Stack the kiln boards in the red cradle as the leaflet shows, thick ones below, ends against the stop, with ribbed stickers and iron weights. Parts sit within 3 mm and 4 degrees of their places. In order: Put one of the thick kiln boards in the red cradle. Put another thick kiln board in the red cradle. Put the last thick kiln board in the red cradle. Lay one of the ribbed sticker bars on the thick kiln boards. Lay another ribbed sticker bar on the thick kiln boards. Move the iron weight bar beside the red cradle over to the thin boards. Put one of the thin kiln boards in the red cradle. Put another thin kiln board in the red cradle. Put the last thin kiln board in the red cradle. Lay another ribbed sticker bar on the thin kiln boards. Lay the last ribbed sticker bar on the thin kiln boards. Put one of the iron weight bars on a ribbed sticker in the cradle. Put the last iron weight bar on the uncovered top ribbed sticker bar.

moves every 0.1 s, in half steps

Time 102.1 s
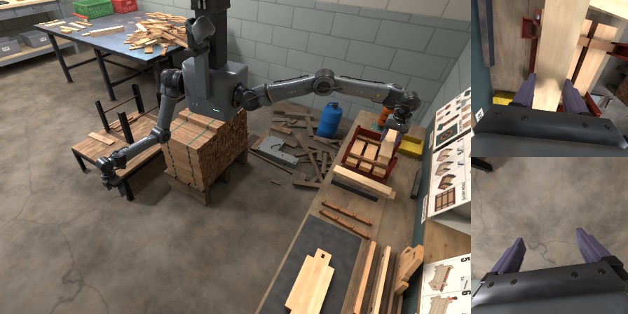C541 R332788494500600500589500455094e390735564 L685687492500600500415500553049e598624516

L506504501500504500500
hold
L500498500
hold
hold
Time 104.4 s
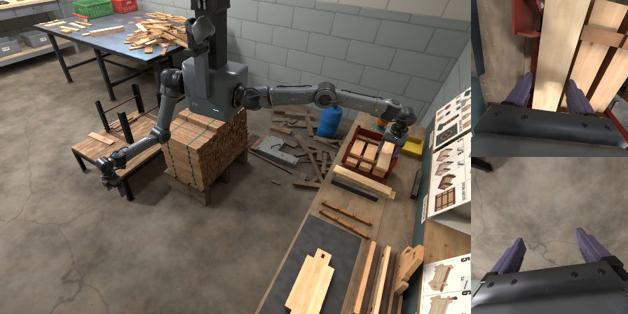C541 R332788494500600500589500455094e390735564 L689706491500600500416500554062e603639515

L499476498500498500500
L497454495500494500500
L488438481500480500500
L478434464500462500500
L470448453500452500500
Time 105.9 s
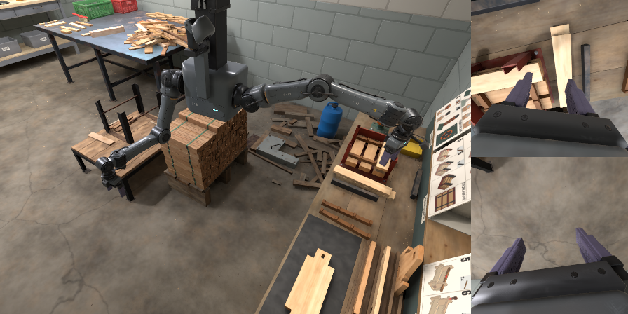C541 R332788494500600500589500455094e390735564 L668689457500600500421500439062e590622499

L469514451500450500500
L478518462500462500500
L487520475500474500500
L493514488
hold
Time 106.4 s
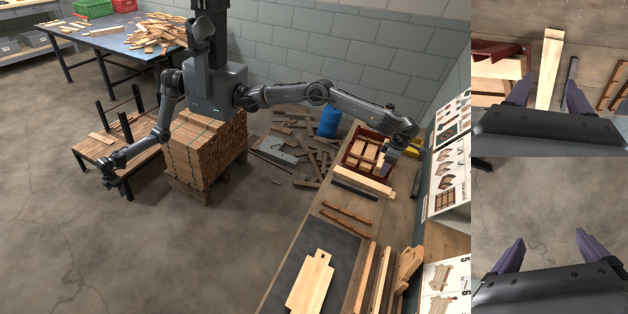C541 R332788494500600500589500455094e390735564 L664693450500600500440500420062e589624494

L500500500500500500500
hold
L497504502500500500505
L481516514
L463532528
L452552537500498500500
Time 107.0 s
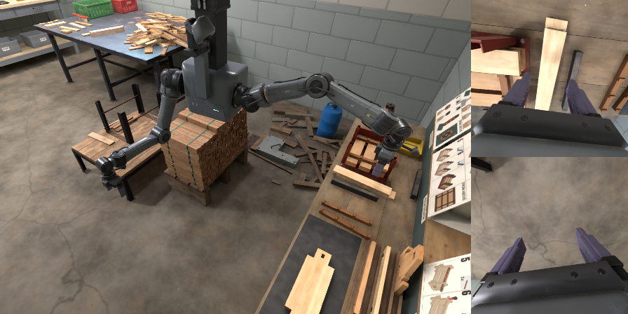C541 R332788494500600500589500455094e390735564 L659698454501600500440500420067e588619498

L450568536e518480559
L462576526501498502500e523506544
L477580517e522520524
L491566508
L496546500
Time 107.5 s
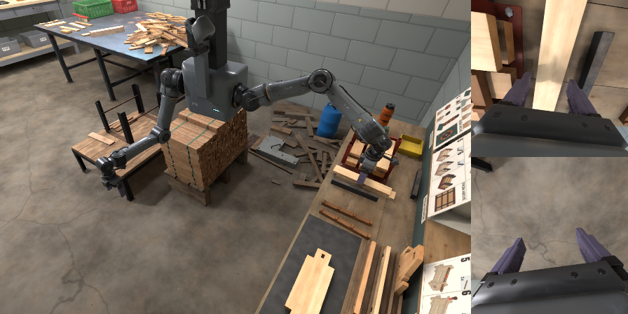C541 R332788494500600500589500455094e390734564 L651717459500600500441500419067e594620508

L500524500
hold
L502500499
hold
L500500500500500500460
L500500500500500500460
L500500500500500500460
hold
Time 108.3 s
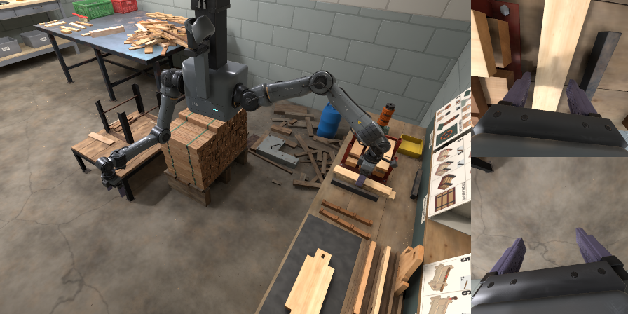C541 R332788494500600500589500455094e390734564 L651719459500600500441500419066e594621508

hold
L500500500500500500460
L500496500500500500490
L500476500500500500490
L500448500499500498490
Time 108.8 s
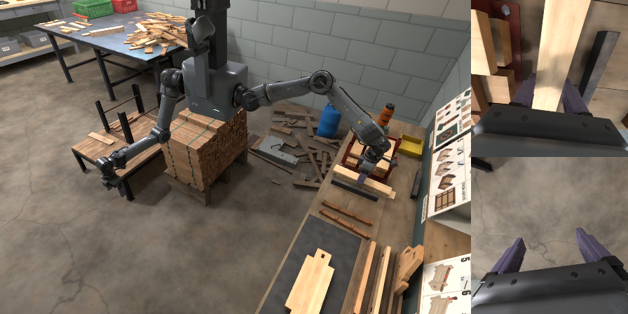C541 R332788494500600500589500455094e390734564 L651717459500600501441500419049e594620508

L501420502499502498500
L503402505500506500500
L504394514501512502500
L507398522501520502500
L512414538500536500500
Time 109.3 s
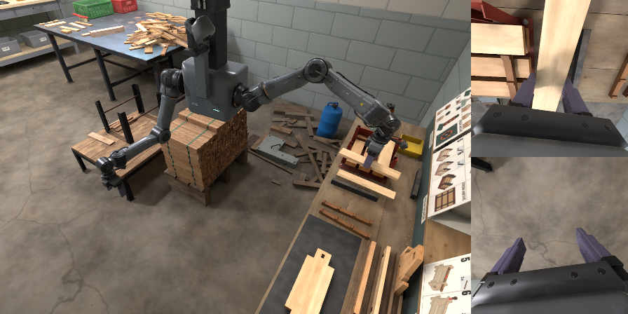C541 R332788494500600500589500455094e390734564 L652692462500600500434500425049e586607510

L513434551500548500500
L516462559501554502500
L518486562501556502500
L518498562500556500500
L518500562500558500500
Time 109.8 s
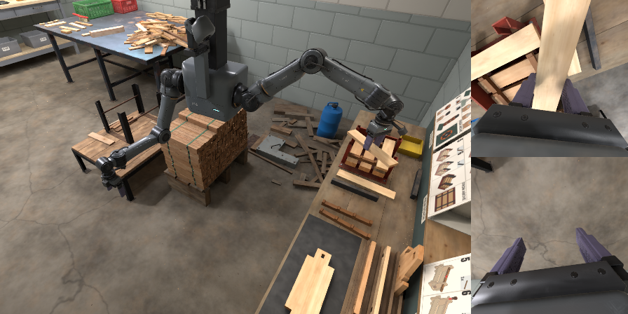C541 R332788494500600500589500455094e390734564 L656682478500600500406500467049e582600516

L518500562500558500500
L517500560500556500500
L517500560500556500500
L517504560500556500500
L518508562500556500500
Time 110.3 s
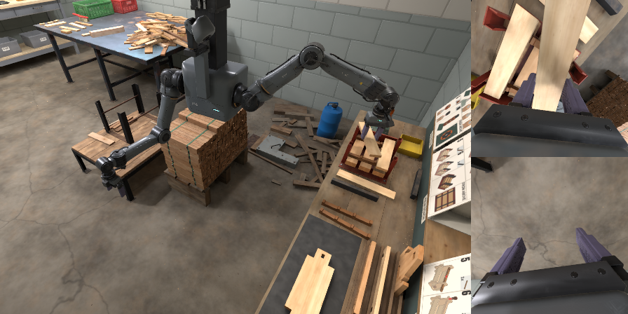C541 R332788494500600500589500455094e390734564 L661683494500600500402500521049e581597522

L517512560500554500500
L513518546500542500500
L508520528500528500500
L504514514500514500500
L502504503
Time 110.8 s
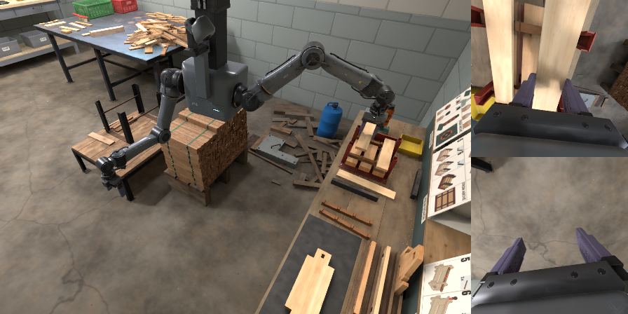C541 R332788494500600500589500455094e390734564 L664687505500600500415500553049e582598524

L502500499502500499500
hold
L500498500500500500500
L498504501
L496530505
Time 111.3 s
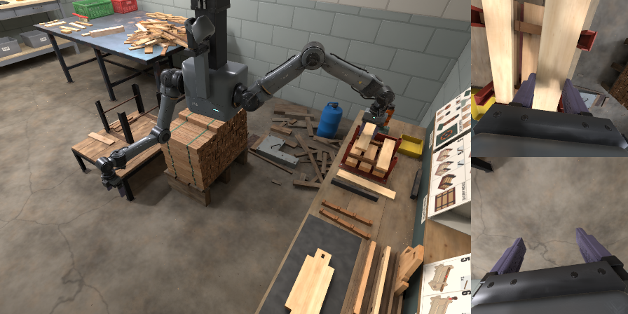C541 R332788494500600500589500455094e390734564 L664688505500600500415500553049e582598524

L493558507
L489570512
L488568515
L493548511
L500526507
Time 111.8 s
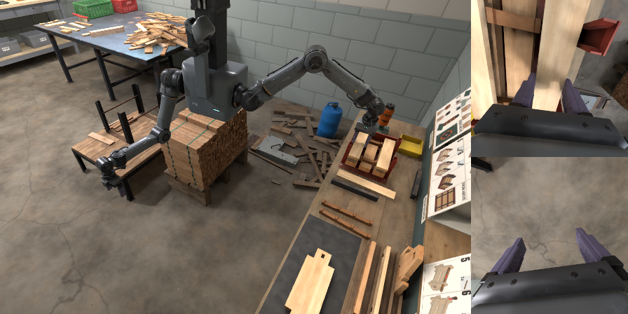C541 R332788494500600500589500455094e390734564 L661704508500600500415500553049e586602524

L504510502
L503502501
hold
hold
L500500500500500500514
L500500500500500500513
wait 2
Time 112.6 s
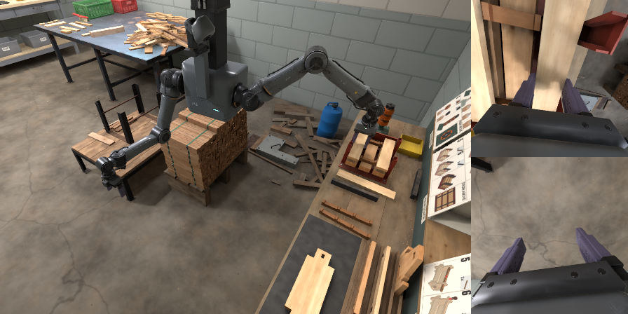C541 R332788494500600500589500455094e390734564 L662705508500600500415500553049e587602525

hold
hold
L500488500
L500466500
L501454487500492500500
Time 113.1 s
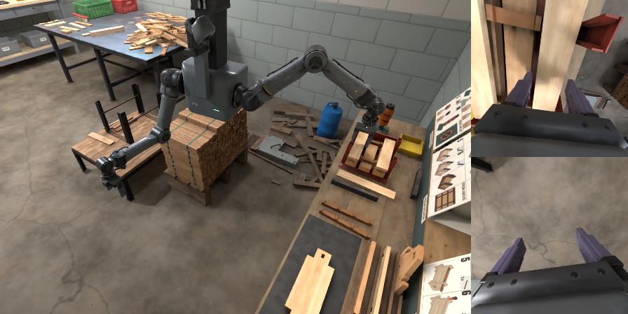C541 R332788494500600500589500455094e390734564 L662702509500600500415500553062e585601525

L504462462500474500500
L507476439500458500500
L506490427500450500500
L506498423500446500505
L508500422500446500500
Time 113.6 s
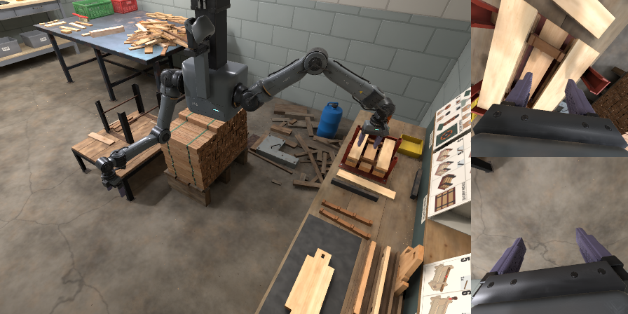C541 R332788494500600500589500455094e390734564 L664696493500600500402500518062e586603520

L508500422500446500500
L508500422500446500500
L508500422500446500500
L508500422500446500500
L508500422499446498500
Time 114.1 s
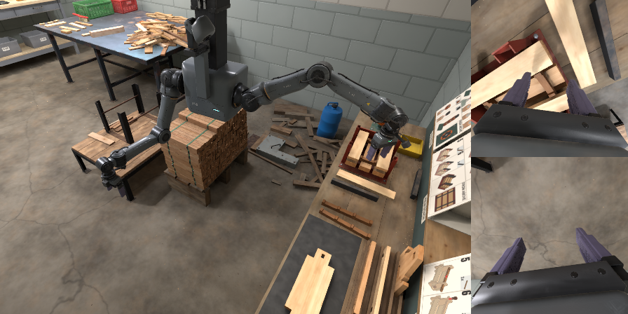C541 R332788494500600500589500455094e390734564 L666696471500600501406500466067e590614508

L508500422499446498500
L508500422500448500500
L508502422500446500500
L507502432499452498500
L507502451499466498500
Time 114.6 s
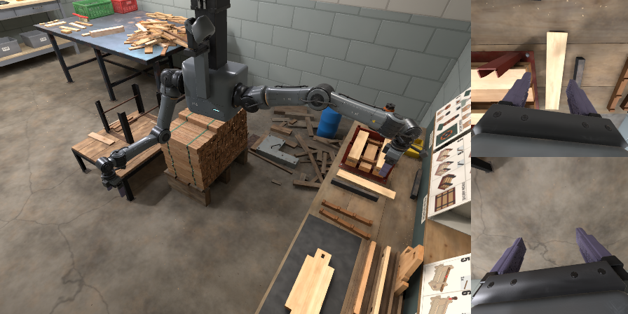C541 R332788494500600500589500455094e390734564 L668696450500600500434500425067e591631492

L505502471500480500500
hold
L501500497498498501500
hold
hold
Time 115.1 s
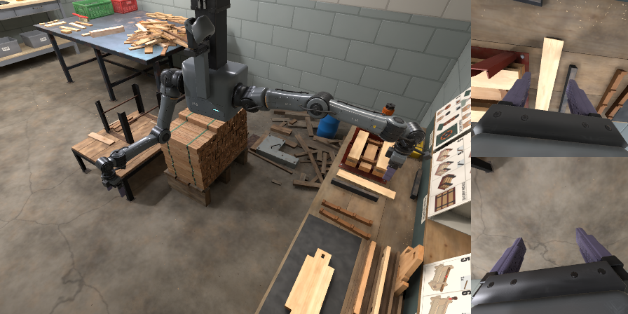C541 R332788494500600500589500455094e390734564 L668696447500600500441500419067e591637490

L480516513499500498504
L460534527
L449552535500498500500
L450568536
L461576529
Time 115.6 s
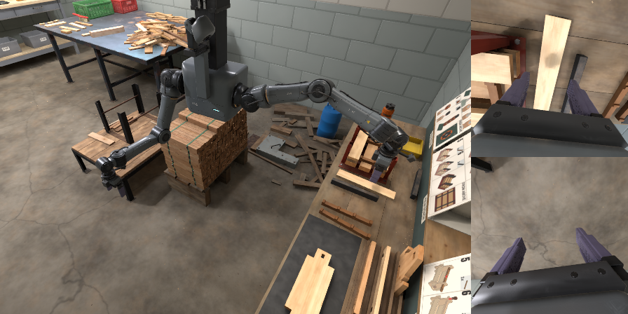C541 R332788494500600500589500455094e390734564 L659707453500600499442499418071e592624500

L475578516
L489566505
L496548500
L500524500
hold
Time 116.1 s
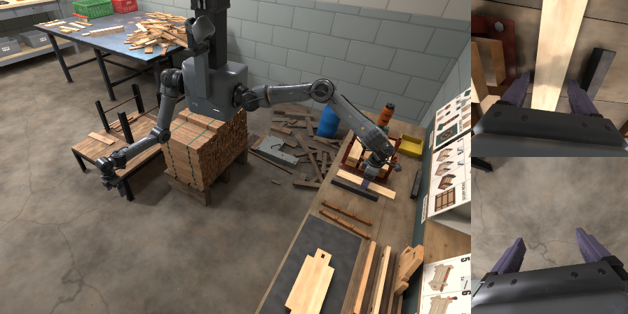C541 R332788494500600500589500455094e390734564 L655722455500600499442500418071e596629504

hold
L500500500
L500500500500500500460
L500500500500500500460
L500500500500500500460
L500500500500500500460
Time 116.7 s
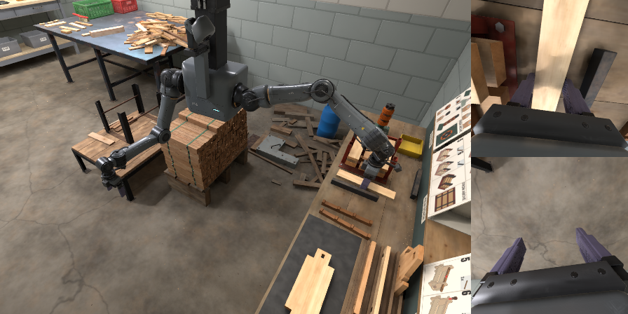C541 R332788494500600500589500455094e390734564 L655722455500600499442500418050e596629504

L500500500500500500460
L500500500500500500490
L500496500500500500490
L500474500500500500490
L500446500
L503418501
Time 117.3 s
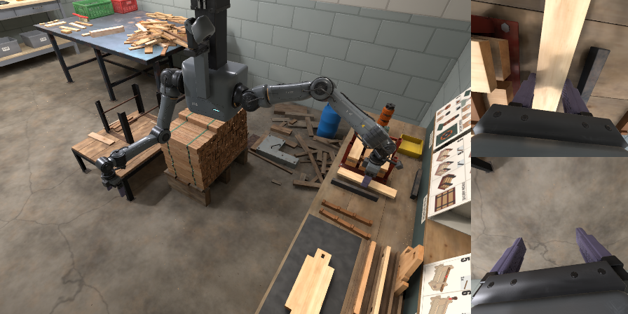C541 R332788494500600500589500455094e390734564 L655717455500600499442500418049e595626504

L504398502501502502500
L505390508501510502500
L508392516500520500500
L513404532500532500500
L520422547500546500500
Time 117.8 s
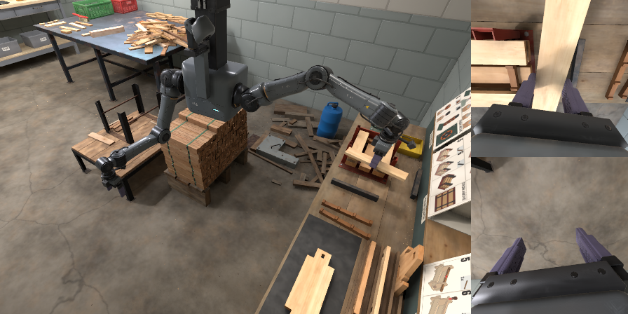C541 R332788494500600500589500455094e390734564 L657689459500600500431500428049e587612504

L525454555500554500500
L527480558500558500500
L526496560500560500500
L527498558500558500500
L527502558500558500500
